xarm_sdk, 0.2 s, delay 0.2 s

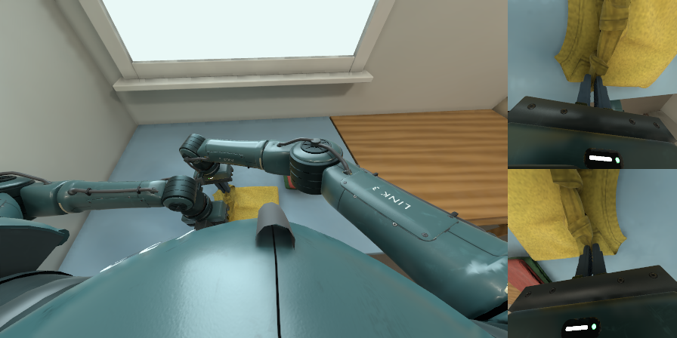R 408 134 47, 1 -26 -96, -7 96 -26, 4. L 276 122 49, 2 -27 -96, 6 -96 27, 8. Base. Head 5 52. Camera 104 7 565, 61 5 -79, 9 -100 0
right.set_servo_cartesian([408.0, 133.8, 46.9, -164.8, -0.2, -176.2])
right.set_gripper_position(30)
left.set_servo_cartesian([276.2, 121.9, 48.7, 164.3, -0.2, 3.9])
left.set_gripper_position(60)
base.move(0.0, 0.0, 0.0)
head.move(5.1, 51.9)

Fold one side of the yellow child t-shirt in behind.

right.set_servo_cartesian([408.5, 133.8, 44.6, -165.3, -0.2, -176.2])
right.set_gripper_position(7)
left.set_servo_cartesian([275.8, 122.0, 45.9, 165.1, -0.2, 3.9])
left.set_gripper_position(56)
base.move(-0.1, 0.1, 0.0)
